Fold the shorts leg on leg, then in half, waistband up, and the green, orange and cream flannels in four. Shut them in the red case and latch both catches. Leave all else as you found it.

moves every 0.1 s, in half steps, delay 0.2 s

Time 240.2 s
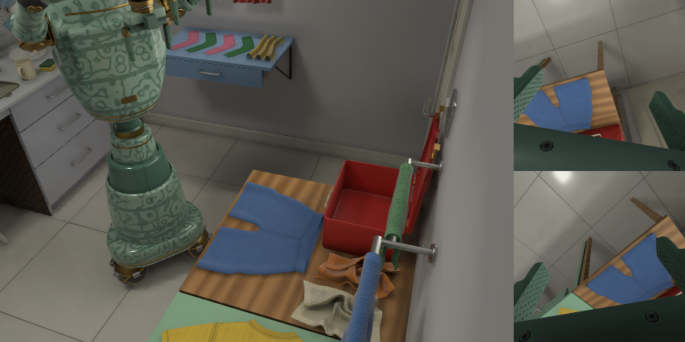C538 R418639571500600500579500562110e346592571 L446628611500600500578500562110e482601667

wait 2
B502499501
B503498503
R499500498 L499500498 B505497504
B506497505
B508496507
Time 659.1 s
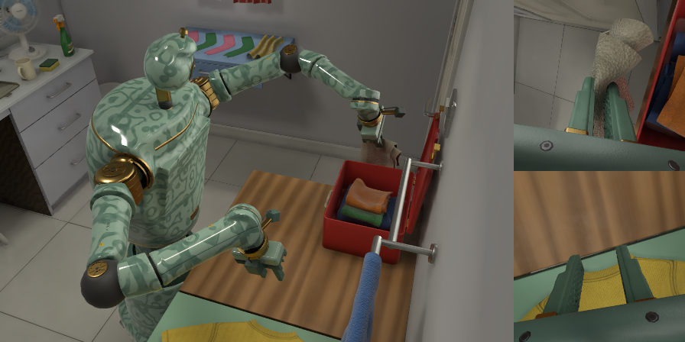C538 R502724432528595516589480460034e420679394 L590714554537588529467542416010e523657592

L484508465508500497500
L483506461509500497500
L483506461509500497500
L484508463508500497500
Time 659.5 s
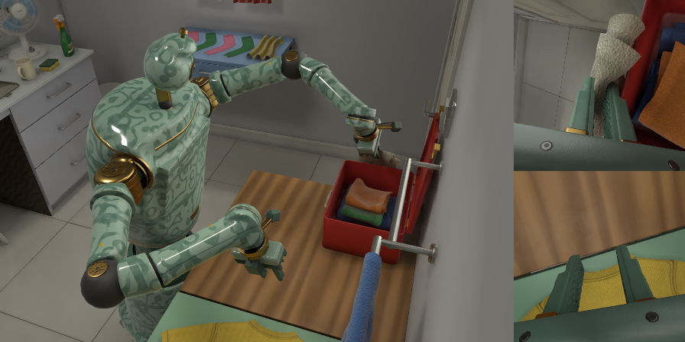C538 R502724432528595516589480460034e420679394 L587719546540585535468548418010e524658585

L486508465507500496500
L487510468509500495500
L486510471509500497500
L486510471509500497500
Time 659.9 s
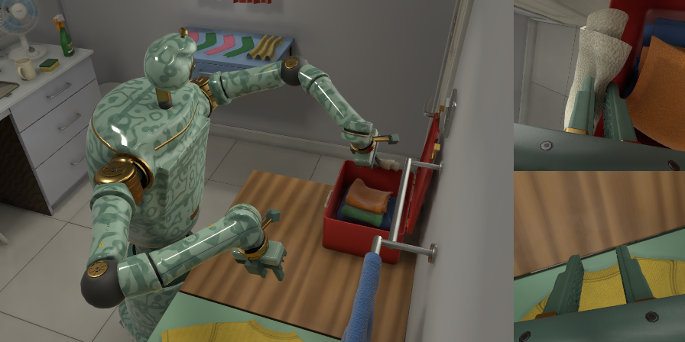C538 R502724432528595516589480460034e420679394 L584721538542581540470554422010e523659575

L488510470509500495500
L487512468509500497500
L486512465509502497500
L483514461507502496500
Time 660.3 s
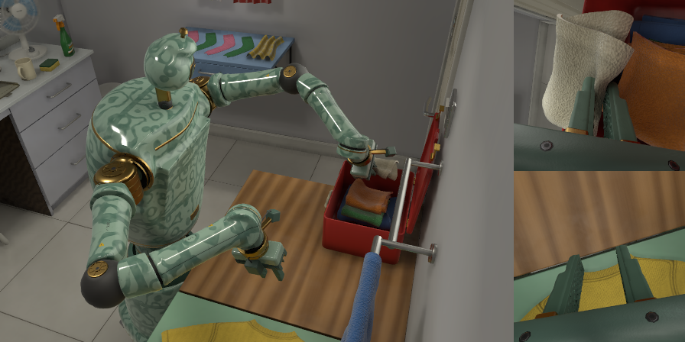C538 R502724432528595516589480460034e420679394 L581723531544577546471561426010e522661566

L484512465507500496500
L489508474506500498500
L493504485504500499500
hold
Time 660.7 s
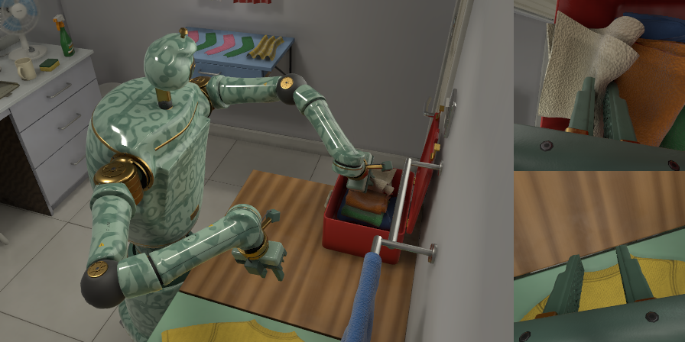C538 R502724432528595516589480460034e420679394 L578727523546573551473566430010e519665556

hold
hold
hold
hold
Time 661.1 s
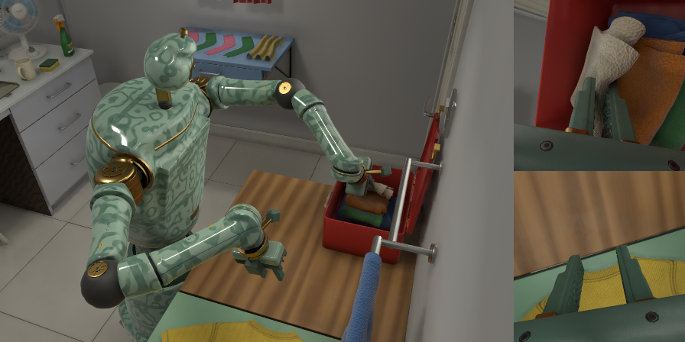C538 R502724432528595516589480460034e420679394 L578727521546572552473567431010e519666553

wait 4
L497500497
L496502493
L494506489
L493506485
L492506482
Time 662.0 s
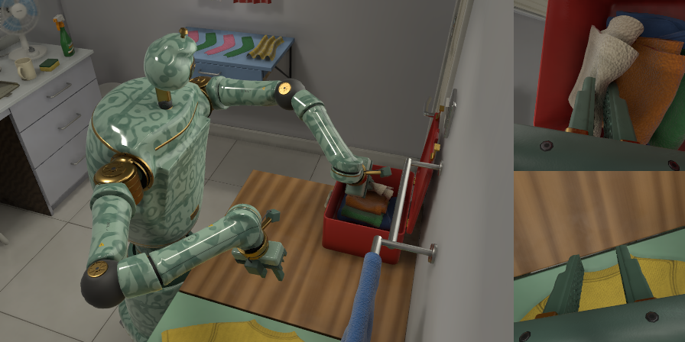C538 R502724432528595516589480460034e420679394 L577728521546572552473567431010e518666552

L492508482
L492510484
L493510485
L494510487498500501500
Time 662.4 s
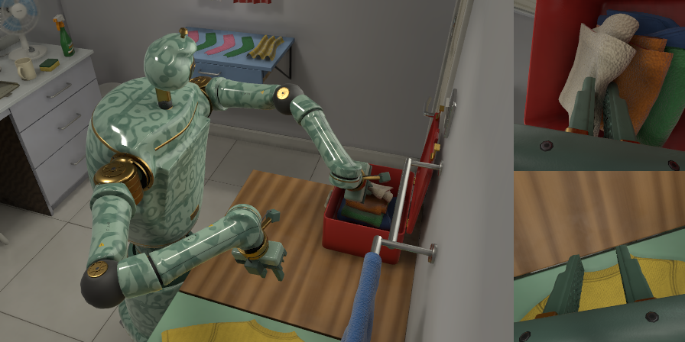C538 R502724432528595516589480460034e420679394 L576730517546572552473567431010e517668549

L494510487
L494508489498500501500
L496504493
hold
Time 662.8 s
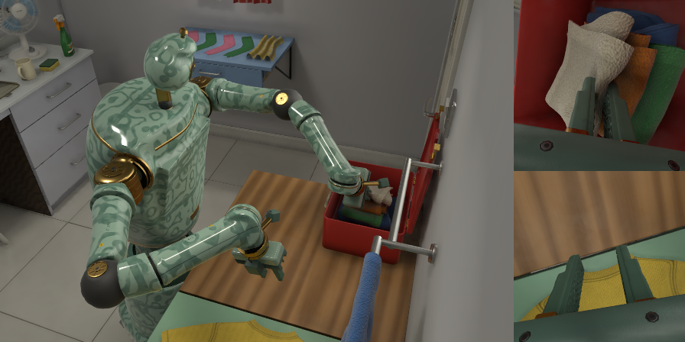C538 R502724432528595516589480460034e420679394 L575732514546573551473566430010e516671546

hold
L500500500
hold
hold
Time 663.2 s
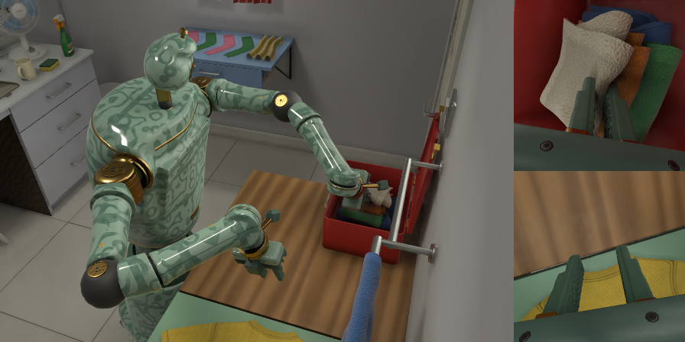C538 R502724432528595516589480460034e420679394 L574733513546573551473566430010e516672545

L497500499496500501504
L497500499492500503508
L497500497491500503500
L496502495491500503510
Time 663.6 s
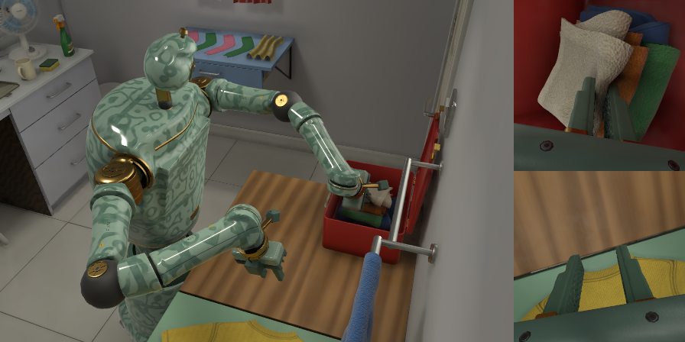C538 R502724432528595516589480460034e420679394 L574733512545574549472564429011e516672545

L496502495485500505505
L496500495482500508504
L496498493482500508500
L495498491481500506517
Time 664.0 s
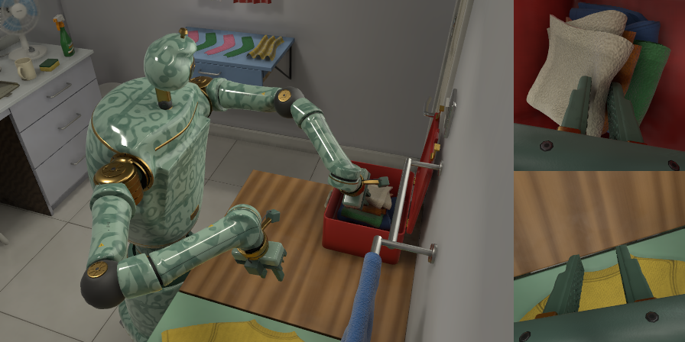C538 R502724432528595516589480460034e420679394 L574734511543580542470556423017e518671549

L494498489481500506500
L494498489482500508508
L497500491484500508500
L495500491483500506509
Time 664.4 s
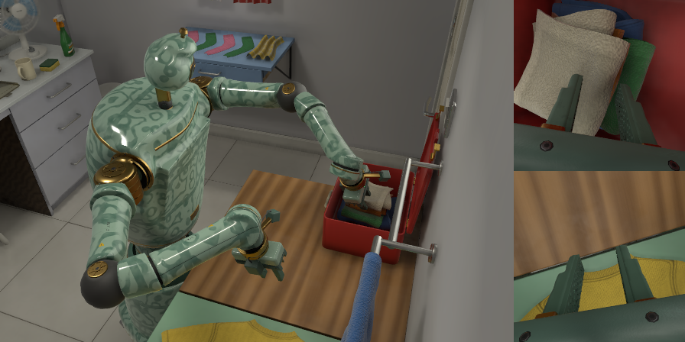C538 R502724432528595516589480460034e420679394 L573733509538588530467543416043e520670555

L495498491481500506500
L496496495482498508500
L496492495485500507500
L498484494489500504503
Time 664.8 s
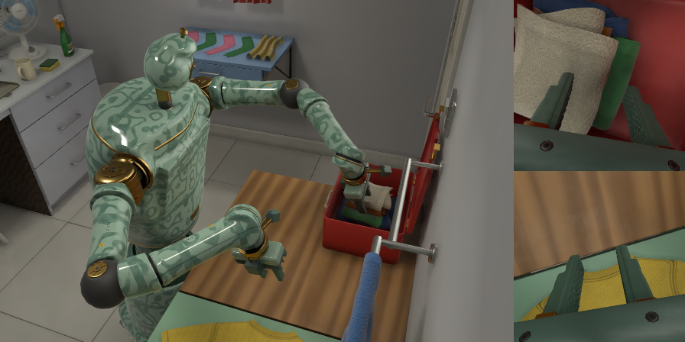C538 R502724432528595516589480460034e420679394 L572733507533593517465529411052e522670561

L499474496491500503500
L497466497491500503500
L497460499491500503500
L498458501489500504500
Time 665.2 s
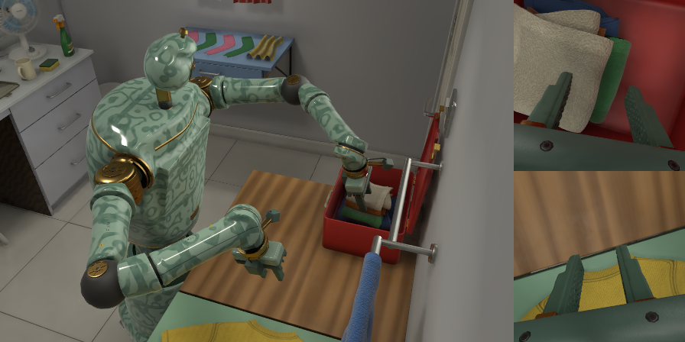C538 R502724432528595516589480460034e420679394 L572729506530595509464520409055e523669565

L495452504487500498500
L494444506486502490500
L489440512485502488500
L486438515484500490500
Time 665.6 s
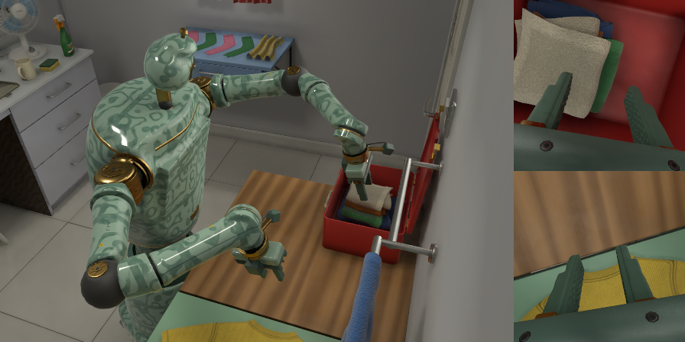C538 R502724432528595516589480460034e420679394 L571719506531595500464512407055e524664570

L486450515486500490500
L489466510489502491500
L495482504
hold
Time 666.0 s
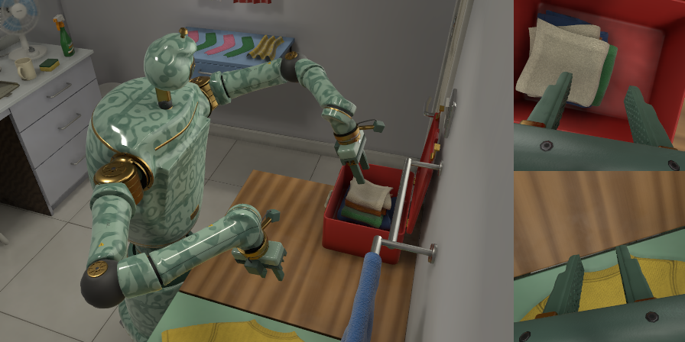C538 R502724432528595516589480460034e420679394 L568708509539592490464505407055e524659582

hold
hold
L503492501498500494503
L509486497494500489505
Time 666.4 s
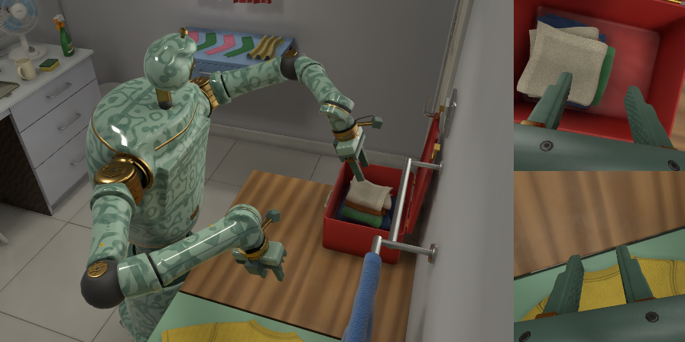C538 R502724432528595516589480460034e420679394 L568706509539591488463504407055e524658584

L519476494494500487500
L527466493493500485500
L535456491492500482500
L541450489492500482503
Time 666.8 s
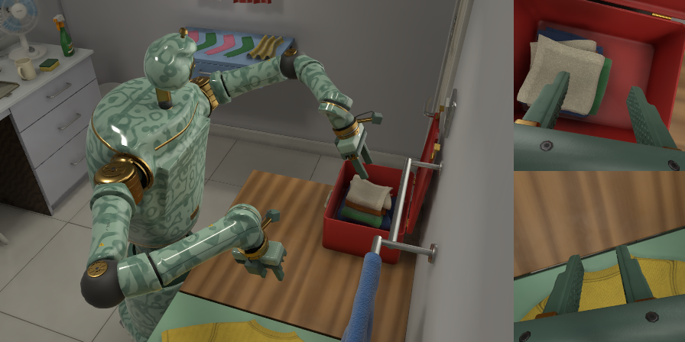C538 R502724432528595516589480460034e420679394 L571702508546587485464503407060e523657585

L546444487491500480500
L548440486491500478500
L552436485491500478500
L552436485491500478504
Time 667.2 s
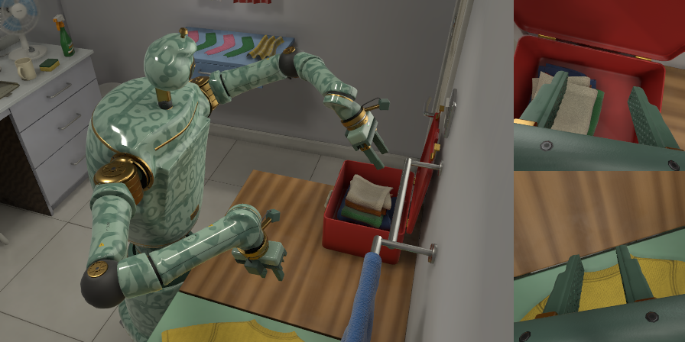C538 R502724432528595516589480460034e420679394 L581691505559578480464502407063e523655584

L552438485491500478500
L550438486491502478500
L548442486491502478500
L542446488491500480503
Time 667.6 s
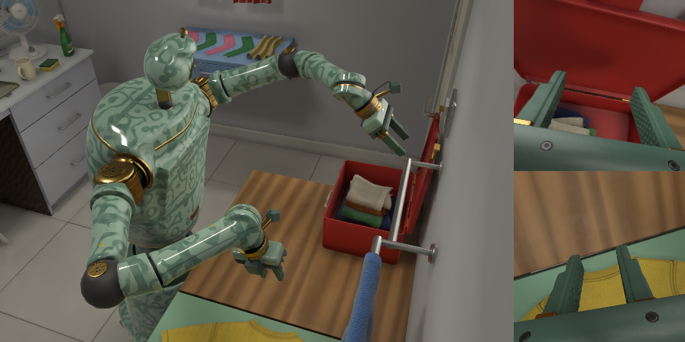C538 R502724432528595516589480460034e420679394 L593677502570566474464502407067e522654580

L537454490492500482500
L528462491492500482500
L522474495493500485500
L512482498494500487500
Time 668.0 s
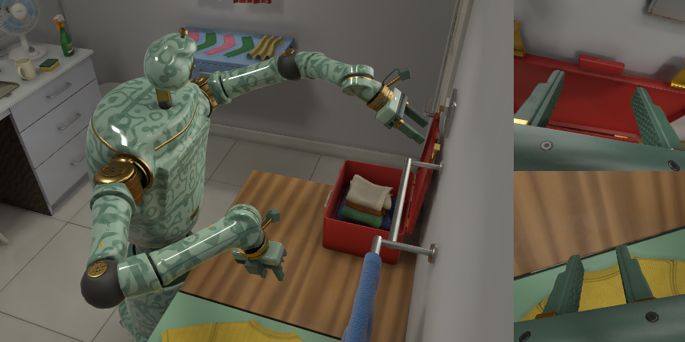C538 R502724432528595516589480460034e420679394 L602666499579554470464501407070e522654576

L504490499
L500496500499500498503
hold
hold
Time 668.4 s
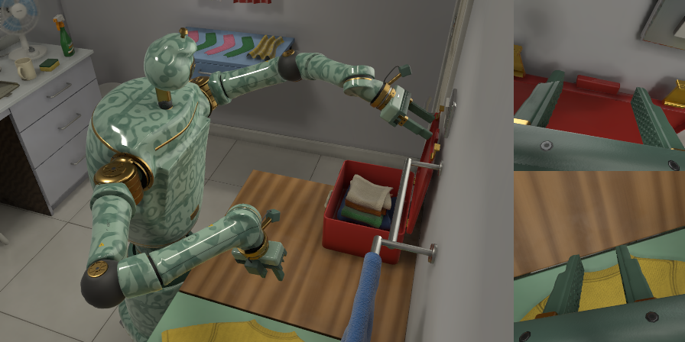C538 R502724432528595516589480460034e420679394 L604663498582547468464500407070e522654576

hold
hold
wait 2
L502502499500500500497
L506504498500500500494
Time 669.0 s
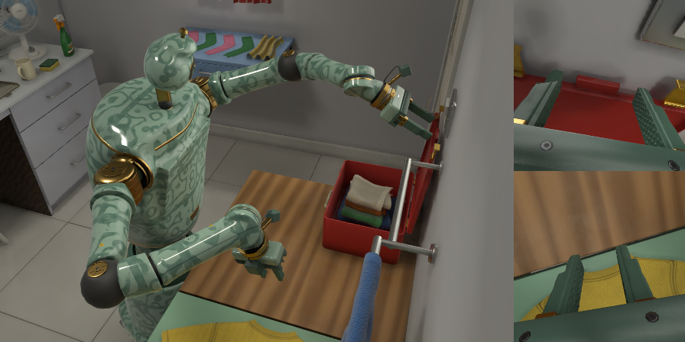C538 R502724432528595516589480460034e420679394 L604663498582547468464500407073e522654576

L511508496
L515512495
L515512493
L513510496499500498495
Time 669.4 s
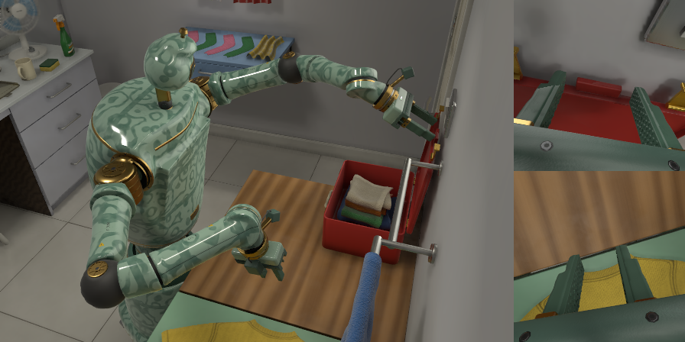C538 R502724432528595516589480460034e420679394 L606665498582547468464500407067e522655574

L511508496
L508506497
hold
L500498500
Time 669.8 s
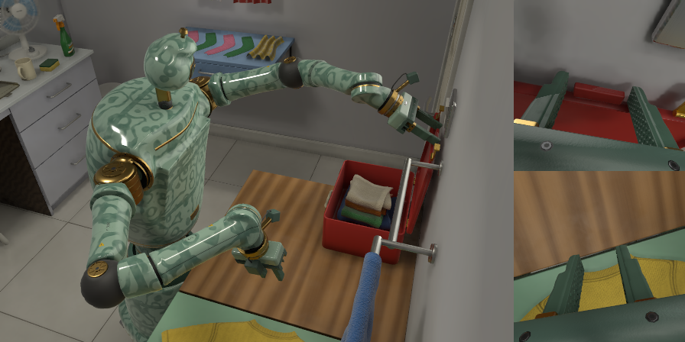C538 R502724432528595516589480460034e420679394 L610667496583547468464500407062e522658571

L498498501500500500493
L498498501
L501498502500500500493
hold
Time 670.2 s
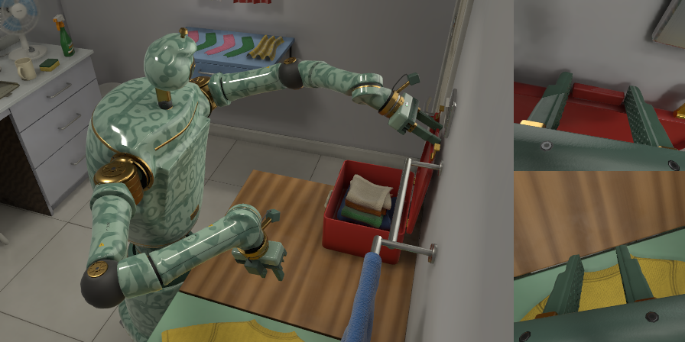C538 R502724432528595516589480460034e420679394 L610667496583547468464500407055e522658571

L498498501500500500493
hold
hold
L498498501500500500504
hold
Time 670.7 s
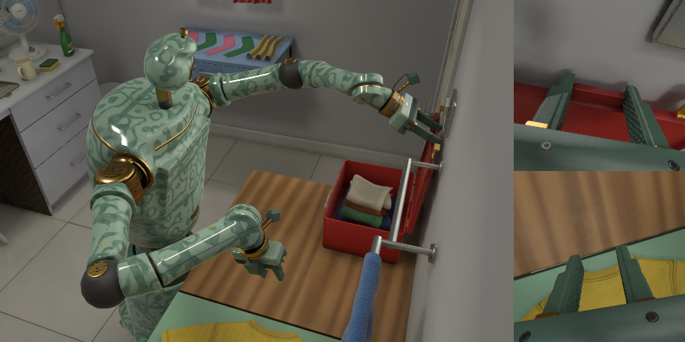C538 R502724432528595516589480460034e420679394 L610667496582547468464500407050e522658571

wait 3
L494498502
L491498505
L484496508
L478496509
L472496511503502503500
L466496513
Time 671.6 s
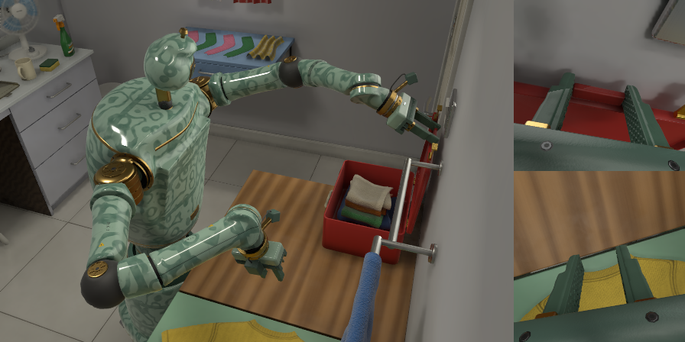C538 R502724432528595516589480460034e420679394 L608667497583546469465500407050e522657573

L461498515503502503500
L459500516
L457500516503502503500e497482535
L457502516e494482532
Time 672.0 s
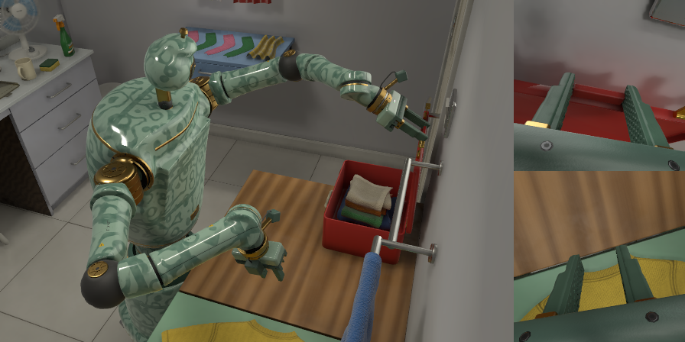C538 R502724432528595516589480460034e420679394 L601667500582548469464500407050e522655579

L457504516503502503500e493482530
L456506519e497490528
L456508519503502503500e495490529
L458510518504502505500e495490523
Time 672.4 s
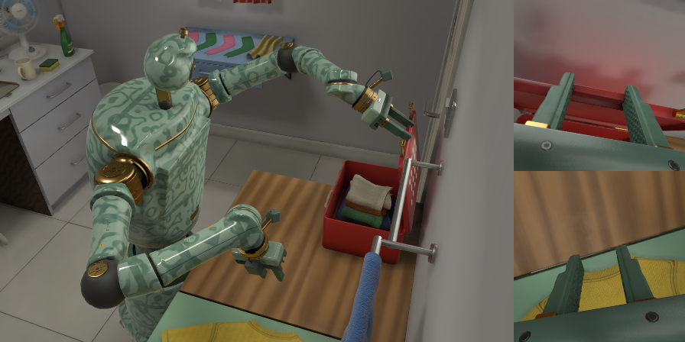C538 R502724432528595516589480460034e420679394 L592668503581550469464500407050e521652587

L461510515e496494520
L465510514
L468510513503500503500
L474508511
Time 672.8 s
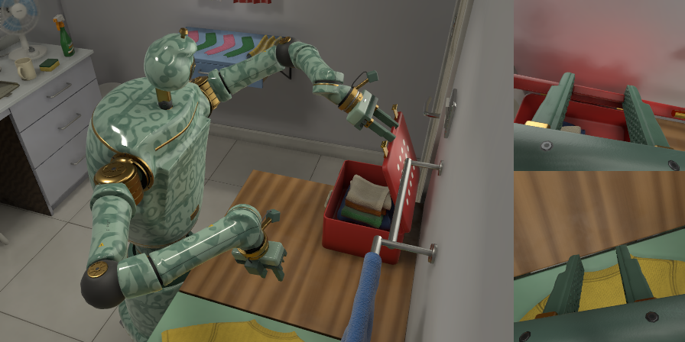C538 R502724432528595516589480460034e420679394 L583671506579553470464500407050e520650593

L482504508
L487502506
hold
hold
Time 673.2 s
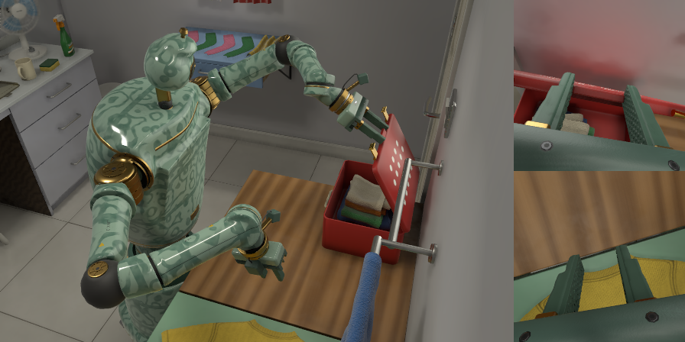C538 R502724432528595516589480460034e420679394 L578674508579554470464500407050e520650596

hold
L493498504
L485502507503500501500
L478508509
L472512511503502501500
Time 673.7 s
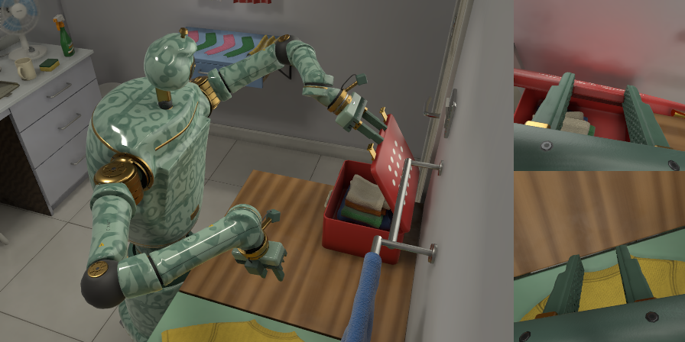C538 R502724432528595516589480460034e420679394 L577674509579554470464500407050e520650596

L466518513503502503500
L463522516
L463526516503500503500
L463530514504500505500
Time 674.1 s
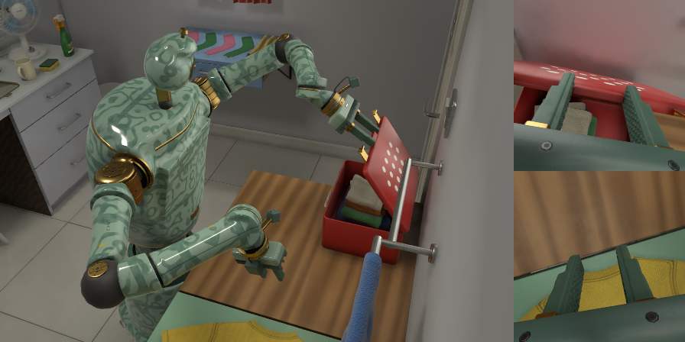C538 R502724432528595516589480460034e420679394 L572678511578555470464500407050e519651599

L463532514
L465534514501500504500
L466536513502500506500
L468538513
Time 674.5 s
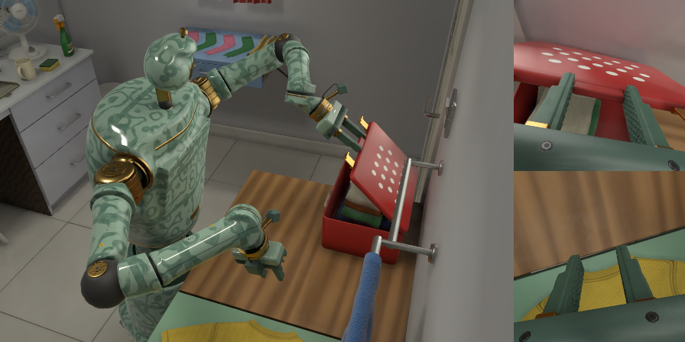C538 R502724432528595516589480460034e420679394 L565685514576558471464500407050e519652603

L470540512503500503500
L474542511504500505500
L475542508502500506500e502506499
L477544508501500504500
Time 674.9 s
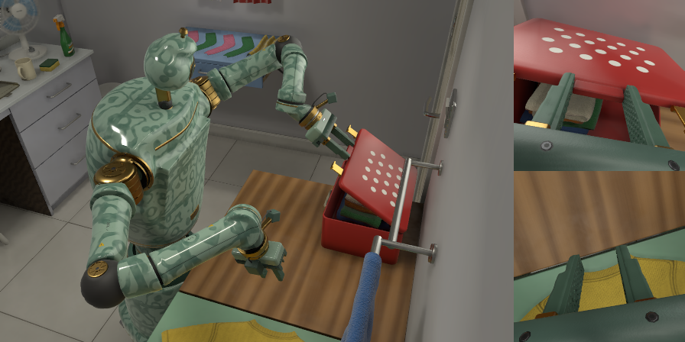C538 R502724432528595516589480460034e420679394 L558693517575560471464500407050e520654605

L481542506503500503500
L483542506
L485542505501500504500
R500500500 L489538504501500504500
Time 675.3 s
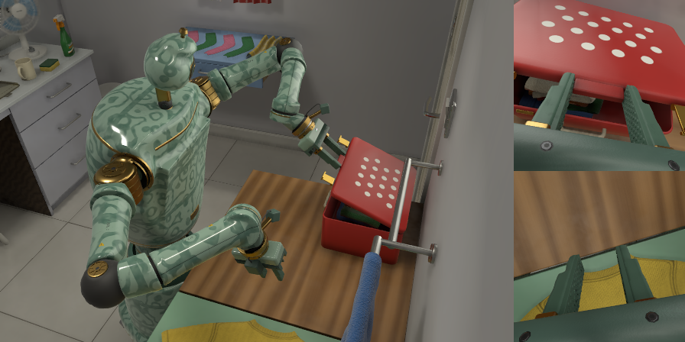C538 R502724432528595516589480460034e420679394 L553703518573562472464500407050e520657605

L491536503503500503500
L492536503501500504500
L494532502
L496526501503500501500
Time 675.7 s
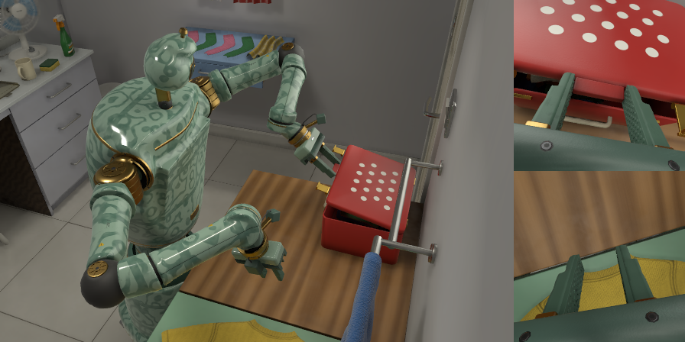C538 R502724432528595516589480460034e420679394 L550712520572564472464500407050e522661605

L496524501
L497520499501500502500
L497516499
L499514498501500502500
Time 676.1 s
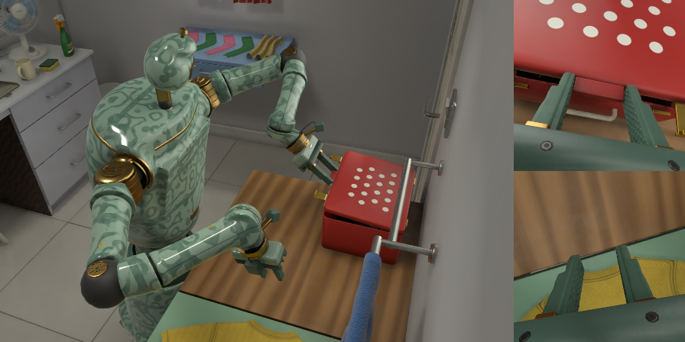C538 R502724432528595516589480460034e420679394 L549718520571565473464500407050e523664604

L500510500
L500504500
L500502500
hold
